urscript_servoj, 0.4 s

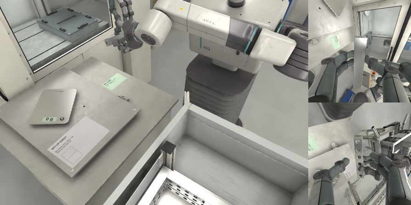R joints 39 126 -6 112 -25 79 117, 441 -299 1147, 13 49 -86, 21 84 51, 48, tips 0 -33 145, 12 32 146, -12 32 146. L joints 128 9 -87 91 140 -41 147, 496 -278 1105, -23 -83 -51, -13 -49 86, 17, tips 0 17 144, 12 -17 146, -12 -18 146. Torso joints 135. Camera 1008 244 1529, -56 -40 -73, -58 81 0
servoj([0.6720, 2.2069, -0.1065, 1.9558, -0.4363, 1.3796, 2.0395]) # right
rq_move(158) # right
set_thumb([0.000, -0.033, 0.145]) # right
set_index([0.012, 0.032, 0.146]) # right
set_middle([-0.012, 0.032, 0.146]) # right
servoj([2.2320, 0.1567, -1.5199, 1.5900, 2.4445, -0.7219, 2.5593]) # left
rq_move(220) # left
set_thumb([0.000, 0.017, 0.144]) # left
set_index([0.012, -0.017, 0.146]) # left
set_middle([-0.012, -0.018, 0.146]) # left
set_torso([0.135])

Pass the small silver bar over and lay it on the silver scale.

servoj([0.6479, 2.1860, -0.1252, 2.0348, -0.4697, 1.2701, 2.0512]) # right
rq_move(170) # right
set_thumb([0.000, -0.028, 0.145]) # right
set_index([0.012, 0.027, 0.146]) # right
set_middle([-0.012, 0.027, 0.146]) # right
servoj([2.2320, 0.1567, -1.5190, 1.5893, 2.4455, -0.7230, 2.5599]) # left
rq_move(250) # left
set_thumb([0.000, -0.006, 0.133]) # left
set_index([0.012, 0.002, 0.138]) # left
set_middle([-0.012, 0.002, 0.138]) # left
